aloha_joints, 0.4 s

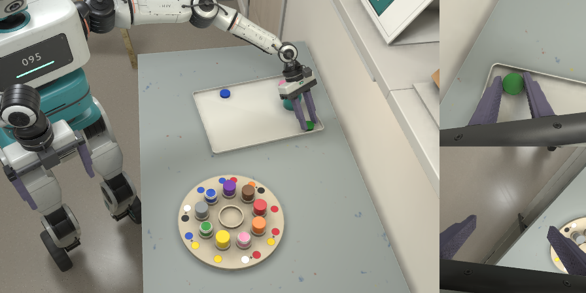R joints 115 25 -95 87 -68 97 -118, 466 -100 313, 0 0 -100, 0 100 0, 128. L joints 67 70 -99 37 -37 41 -57, 518 708 24, 57 0 -82, -1 -100 0, 38. Torso joints 380. Camera 1108 -157 1123, -49 39 -78, 62 79 1
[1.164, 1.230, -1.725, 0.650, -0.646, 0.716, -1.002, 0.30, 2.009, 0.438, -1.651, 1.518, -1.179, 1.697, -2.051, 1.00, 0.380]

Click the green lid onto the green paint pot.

[1.350, 1.347, -1.791, 0.896, -0.890, 0.697, -0.762, 0.25, 2.009, 0.438, -1.651, 1.518, -1.179, 1.697, -2.051, 1.00, 0.380]
